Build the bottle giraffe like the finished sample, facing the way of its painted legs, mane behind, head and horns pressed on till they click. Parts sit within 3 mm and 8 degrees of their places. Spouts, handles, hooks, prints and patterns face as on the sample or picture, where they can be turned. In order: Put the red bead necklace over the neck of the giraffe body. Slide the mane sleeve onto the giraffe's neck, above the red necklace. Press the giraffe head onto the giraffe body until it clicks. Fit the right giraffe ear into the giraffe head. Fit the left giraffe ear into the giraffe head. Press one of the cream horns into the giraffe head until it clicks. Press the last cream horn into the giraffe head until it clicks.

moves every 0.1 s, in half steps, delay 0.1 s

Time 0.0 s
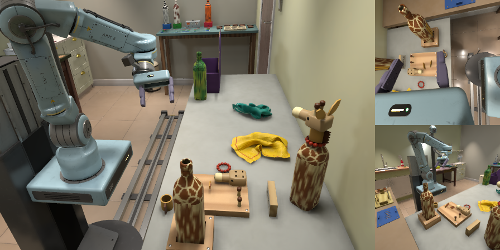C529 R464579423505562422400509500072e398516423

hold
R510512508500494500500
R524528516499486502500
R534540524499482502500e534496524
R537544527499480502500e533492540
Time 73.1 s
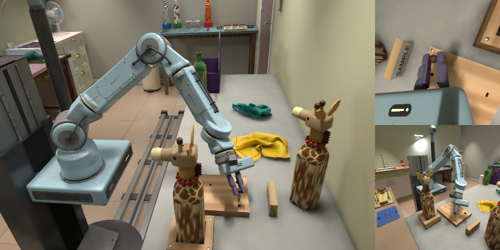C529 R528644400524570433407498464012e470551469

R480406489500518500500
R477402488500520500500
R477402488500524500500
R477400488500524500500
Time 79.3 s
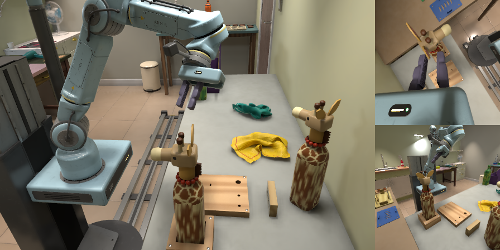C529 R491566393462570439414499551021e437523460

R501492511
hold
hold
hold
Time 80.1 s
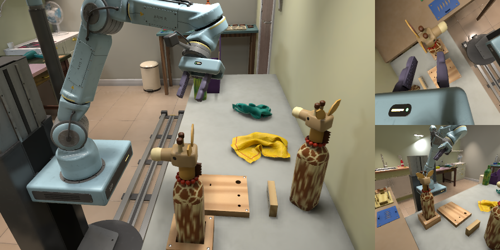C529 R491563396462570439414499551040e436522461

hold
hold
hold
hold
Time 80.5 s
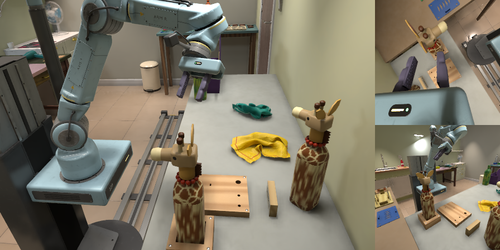C529 R491563396462570439414499551040e436522461

done
